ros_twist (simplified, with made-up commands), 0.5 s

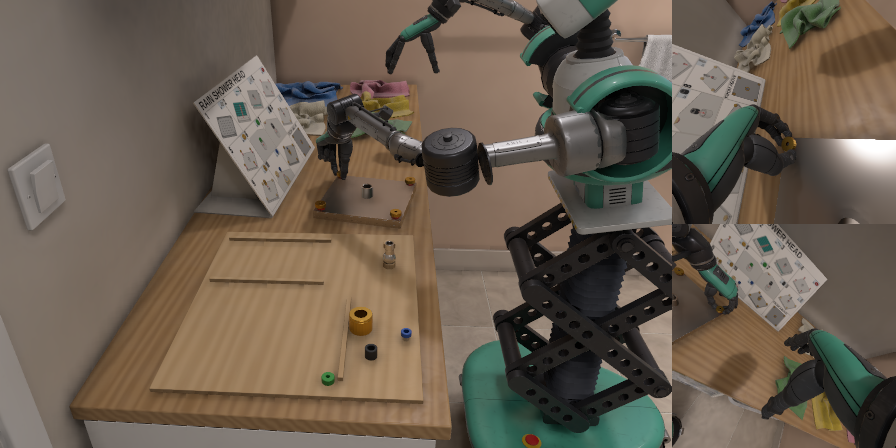R 400 -328 239, 0 0 -100, 100 0 0, 96, tips 15 -12 123, 21 106 124, 4 106 125, -13 107 122, -28 104 102. L 576 -122 36, 0 1 -100, -35 94 1, 16, tips 18 -33 124, 24 -67 126, 5 -61 124, -9 -40 60, -21 -39 54. Base. Camera 446 1185 625, 10 -87 -49, -100 -10 -3

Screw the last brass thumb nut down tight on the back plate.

right_twist: {linear: {x: 0.000, y: 0.000, z: 0.000}, angular: {x: 0.00, y: 0.00, z: 0.00}}
right_gripper: {position: 0.096}
right_thumb: {thumb_x: 0.000, thumb_y: 0.000, thumb_z: 0.000}
right_index: {index_x: 0.000, index_y: 0.000, index_z: 0.000}
right_middle: {middle_x: 0.000, middle_y: 0.000, middle_z: 0.000}
right_ring: {ring_x: 0.000, ring_y: 0.000, ring_z: 0.000}
right_little: {little_x: 0.000, little_y: 0.000, little_z: 0.000}
left_twist: {linear: {x: 0.000, y: -0.001, z: 0.001}, angular: {x: -0.02, y: 0.00, z: -0.16}}
left_gripper: {position: 0.022}
left_thumb: {thumb_x: 0.002, thumb_y: 0.016, thumb_z: 0.005}
left_index: {index_x: 0.001, index_y: -0.011, index_z: 0.002}
left_middle: {middle_x: 0.001, middle_y: -0.010, middle_z: 0.002}
left_ring: {ring_x: 0.000, ring_y: 0.000, ring_z: 0.000}
left_little: {little_x: 0.000, little_y: 0.000, little_z: 0.002}
cmd_vel: {linear: {x: 0.000, y: 0.000}, angular: {z: 0.000}}
